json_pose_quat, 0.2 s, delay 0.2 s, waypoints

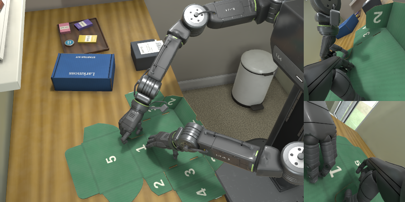R 687 -43 17, 11 7 -99, 84 53 13, 30, tips 16 9 91, 13 67 91, 5 36 62, -8 34 56, -18 33 50. L 592 37 13, 2 -2 -100, -54 84 -3, 81, tips 13 8 103, 18 -89 104, 4 -89 105, -11 -90 102, -24 -88 86. Base. Camera 857 609 958, -24 -63 -74, -94 34 1
{"right": {"position": [0.687, -0.043, 0.017], "rotation": [0.032, 0.481, 0.874, 0.059], "gripper": 0.030, "thumb": [0.016, 0.009, 0.091], "index": [0.013, 0.067, 0.091], "middle": [0.005, 0.036, 0.062], "ring": [-0.008, 0.034, 0.056], "little": [-0.018, 0.033, 0.050]}, "left": {"position": [0.592, 0.037, 0.013], "rotation": [0.008, -0.279, 0.960, -0.012], "gripper": 0.081, "thumb": [0.013, 0.008, 0.103], "index": [0.018, -0.089, 0.104], "middle": [0.004, -0.089, 0.105], "ring": [-0.011, -0.090, 0.102], "little": [-0.024, -0.088, 0.086]}, "base": [0.000, 0.000, 0.000]}

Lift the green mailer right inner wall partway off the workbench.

{"right": {"position": [0.693, -0.091, 0.065], "rotation": [0.030, 0.479, 0.875, 0.064], "thumb": [0.013, 0.011, 0.091], "ring": [-0.008, 0.034, 0.055], "little": [-0.018, 0.033, 0.051]}, "left": {"position": [0.589, 0.038, 0.000], "rotation": [0.001, -0.275, 0.962, 0.001], "gripper": 0.070, "thumb": [0.012, 0.007, 0.103], "middle": [0.006, -0.081, 0.107]}}
